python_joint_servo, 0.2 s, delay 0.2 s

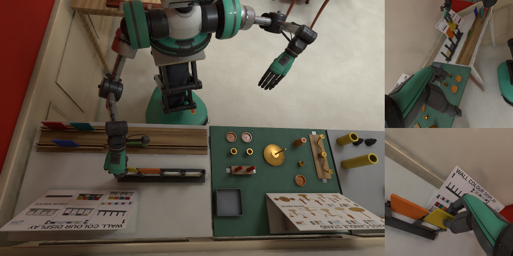R joints 43 33 -7 95 19 -94 24, 590 -374 200, 2 -3 -100, 93 -37 2, 1, tips 16 37 125, 25 52 126, 6 54 125, -10 43 56, -22 42 50. L joints -9 71 46 123 109 -92 -25, 347 333 307, 0 -1 -100, -58 81 -1, 90, tips 15 6 125, 21 -99 125, 4 -99 125, -12 -100 122, -28 -100 105. Torso joints 269. Base. Camera 774 -225 1083, -31 18 -93, 26 96 10
right.servo_j([0.757, 0.578, -0.119, 1.660, 0.337, -1.643, 0.425])
right.gripper.move(0.001)
right.move_thumb(0.016, 0.037, 0.125)
right.move_index(0.025, 0.052, 0.126)
right.move_middle(0.006, 0.054, 0.125)
right.move_ring(-0.010, 0.043, 0.056)
right.move_little(-0.022, 0.042, 0.050)
left.servo_j([-0.156, 1.248, 0.810, 2.140, 1.904, -1.610, -0.438])
left.gripper.move(0.090)
left.move_thumb(0.015, 0.006, 0.125)
left.move_index(0.021, -0.099, 0.125)
left.move_middle(0.004, -0.099, 0.125)
left.move_ring(-0.012, -0.100, 0.122)
left.move_little(-0.028, -0.100, 0.105)
torso.move(0.269)
base.move(0.000, 0.000, 0.000)

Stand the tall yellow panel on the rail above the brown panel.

right.servo_j([0.704, 0.574, -0.115, 1.662, 0.326, -1.596, 0.435])
right.gripper.move(0.000)
right.move_thumb(0.021, 0.055, 0.118)
right.move_index(0.021, 0.039, 0.121)
right.move_middle(0.006, 0.047, 0.121)
right.move_ring(-0.010, 0.044, 0.056)
right.move_little(-0.021, 0.041, 0.051)
left.move_ring(-0.013, -0.100, 0.122)
